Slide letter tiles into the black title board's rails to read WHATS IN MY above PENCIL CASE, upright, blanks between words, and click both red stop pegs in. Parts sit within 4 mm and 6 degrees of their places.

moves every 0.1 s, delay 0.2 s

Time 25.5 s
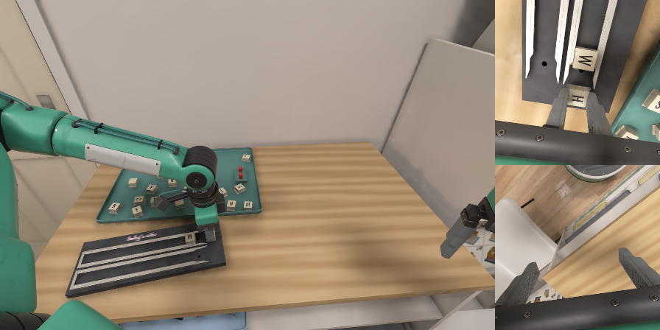C537 R593583297500600499409500542110e657539231 L477630346501600500478500597025e390544338 E525538

L477502494e478514484
L476501495501500501500
L478501495
L487501496
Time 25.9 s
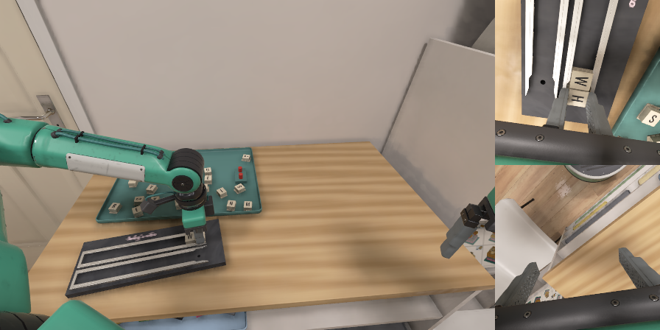C537 R593583297500600499409500542110e657539231 L469630345501600500478500597025e381549332 E525538

L495501498
hold
hold
L500499499
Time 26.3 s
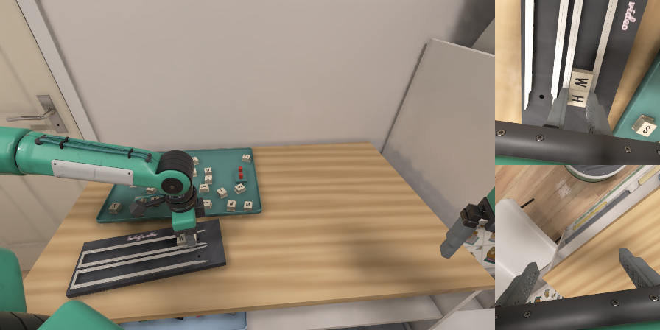C537 R593583297500600499409500542110e657539231 L466630344500600500478500597025e378550329 E525538

hold
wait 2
L500499499500500500510
L500499499500500500507
hold
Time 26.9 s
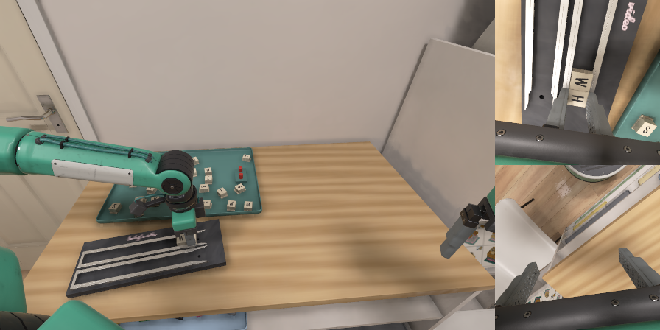C537 R593583297500600499409500542110e657539231 L466630344500600501478499597035e378550329 E525538

L499494499
L499486500
L497479507500502500500
L495475517500506500500
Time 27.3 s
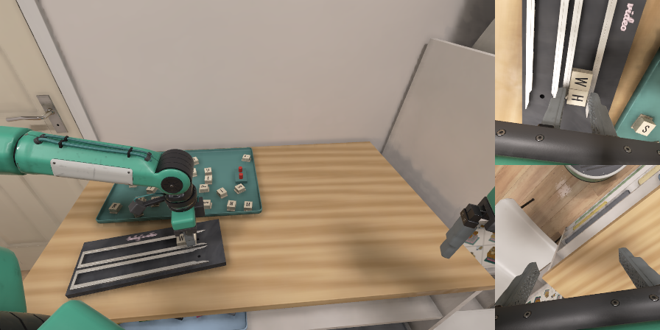C537 R593583297500600499409500542110e657539231 L466628344500600501478499597032e378550328 E525538

L491482534500511500500
L486491549500515500500
L483498558500517500500e506498505
L483500559500518500500e509494508
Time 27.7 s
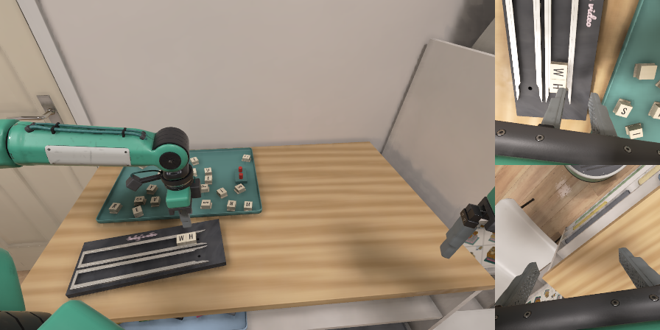C537 R593583297500600499409500542110e657539231 L462620357500600500492500600032e376549327 E525538

L484501560501519500500
L485502557501518500500
L486503547501515501500
L490503533501510501500
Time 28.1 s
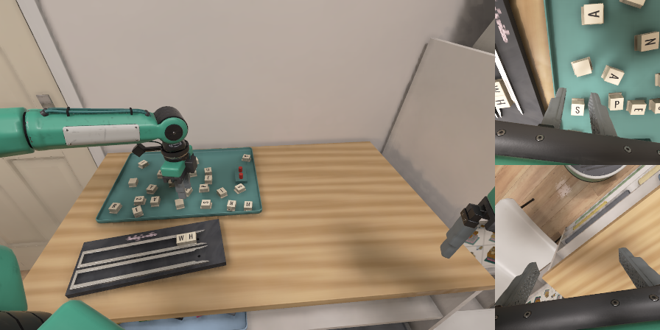C537 R593583297500600499409500542110e657539231 L455621382501600499518500598032e380547331 E525538

L495501517501506500500
hold
L500499500
hold
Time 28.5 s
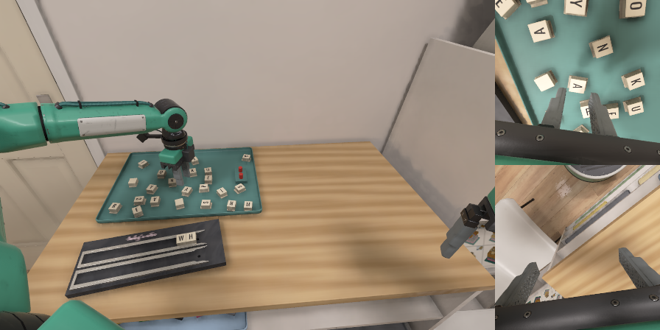C537 R593583297500600499409500542110e657539230 L452622391500600500528500596032e383547333 E525538

hold
L501505498
L502511498
L502518498
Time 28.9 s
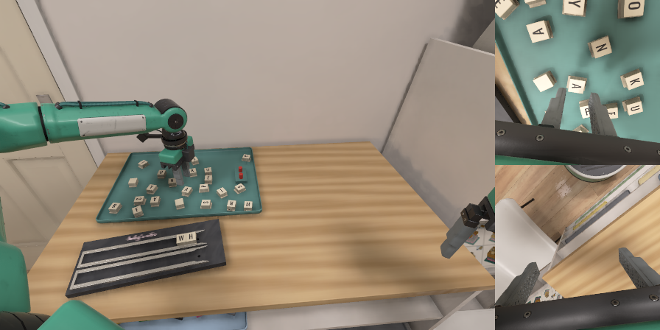C537 R593583297500600499409500542110e657539230 L453624391500600500528500596032e383548333 E525538

L501522498
L500520498e507502506
L500513499e506500505
L501506499
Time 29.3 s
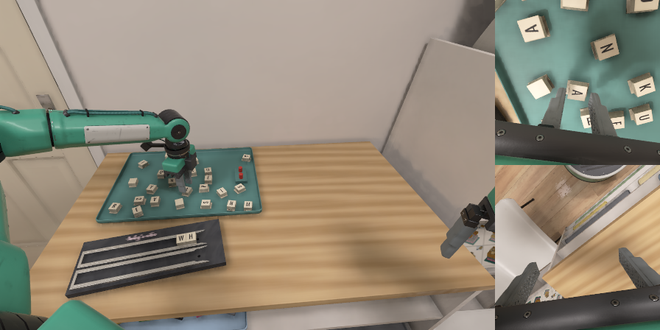C537 R593583297500600499409500542110e657539230 L453632391500600500528500596032e384549334 E525538

hold
L500499499
hold
hold
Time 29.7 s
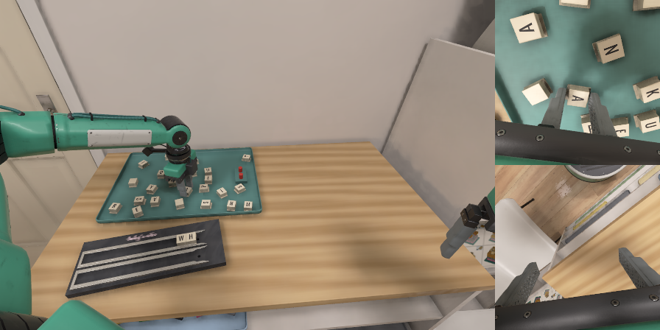C537 R593583297500600499409500542110e657539230 L453634391500600500528500596032e385550335 E525538

hold
L500499499500500500468
hold
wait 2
L500494499
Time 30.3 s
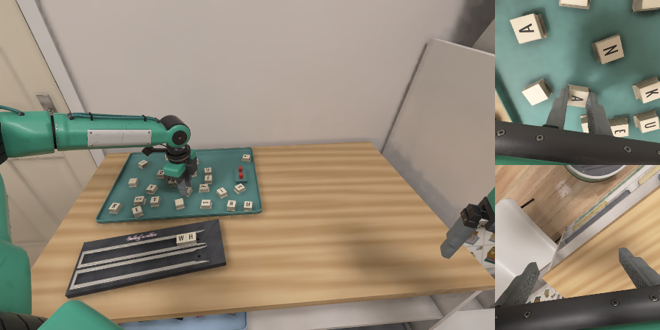C537 R593583297500600499409500542110e657539230 L453634391500600500528500596025e385550335 E525538

L500483499
L502474495501498500500
L507471487500496501500
L514476474500492501500
L524485459500487500500
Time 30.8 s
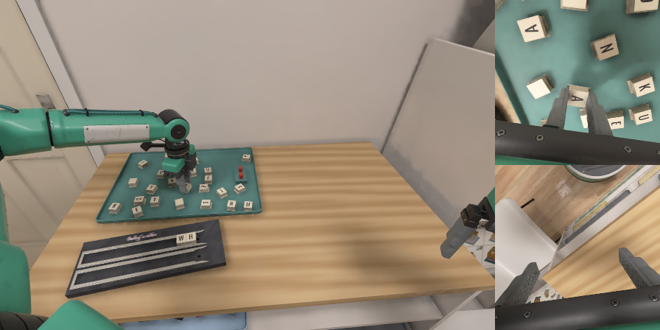C537 R593583297500600499409500542110e657539230 L454625389500600501525499597025e383548333 E525538

L529494448500483500500e502495501
L532499444499482500500e506495505
L533501442499482499500e511494508
L533503443499482499500e514496511
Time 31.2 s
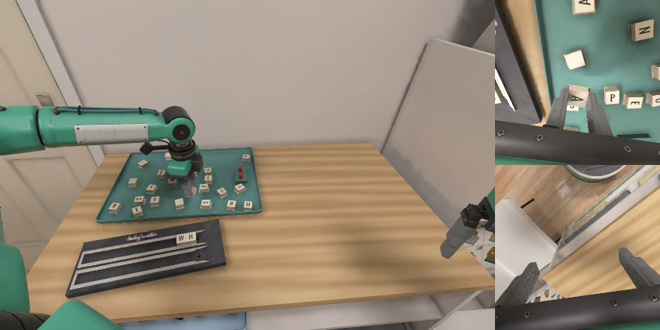C537 R593583297500600499409500542110e657539231 L465622370499600501504499600025e383546333 E525538

L530503448500484499500e518495513
L522504461500488500500
L514503474499492500500
L506502488
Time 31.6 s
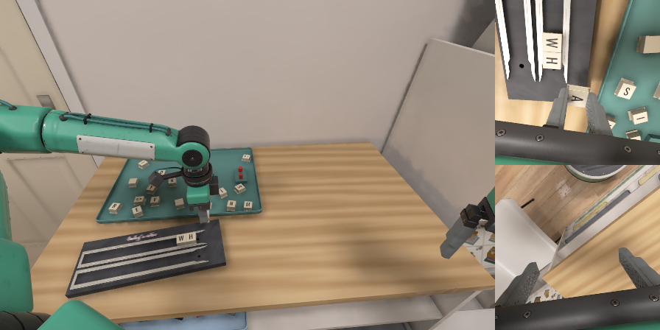C537 R593583297500600499409500542110e657539231 L476623351500600501483499599025e389544337 E525538

L502500496
hold
hold
L499507499
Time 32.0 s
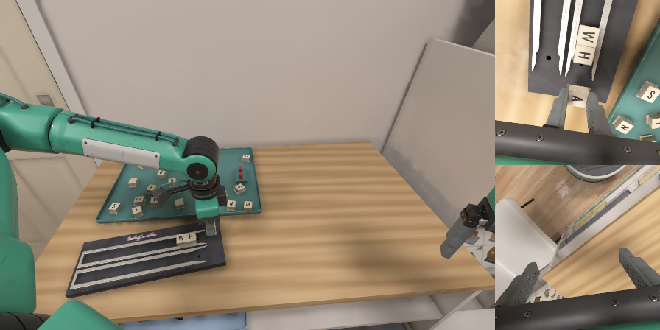C537 R593583297500600499409500542110e657539230 L479623347500600500478500598025e390544339 E525538

L499514499500499500500
L497516499
L495512498
L491508497
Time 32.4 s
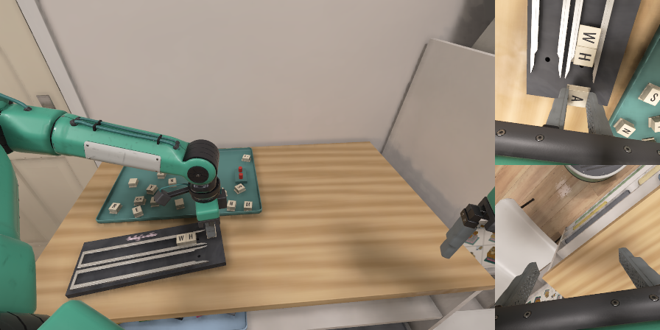C537 R593583297500600499409500542110e657539231 L479627347500600500477500597025e391546339 E525538

L487504496
L482501495
L478501494
L477501494500500500500
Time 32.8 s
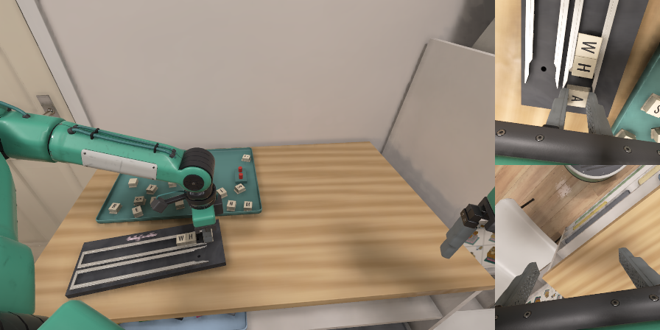C537 R593583297500600499409500542110e657539231 L475630346500600500477500597025e385548336 E525538

L479500495
L487500497
L495500498
hold
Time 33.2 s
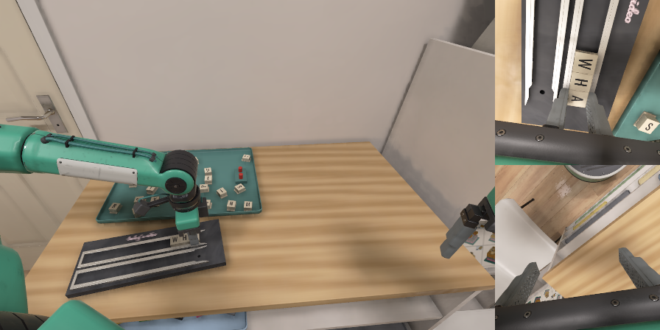C537 R593583297500600499409500542110e657539231 L466630344500600500477500597025e378551329 E525538

hold
L500499499
hold
hold
hold
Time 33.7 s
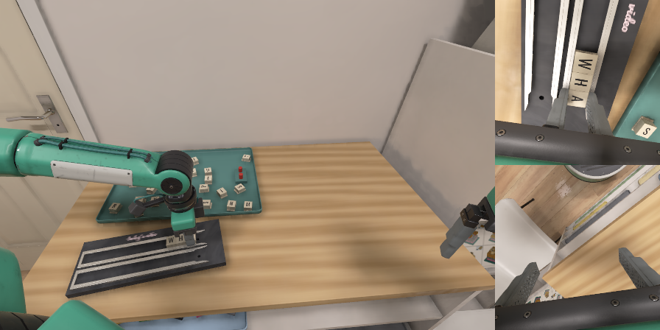C537 R593583297500600499409500542110e657539231 L466630344500600500477500597025e378551329 E525538

L500499499500500500510
L500499499500500500505
hold
L500493499
L500485500
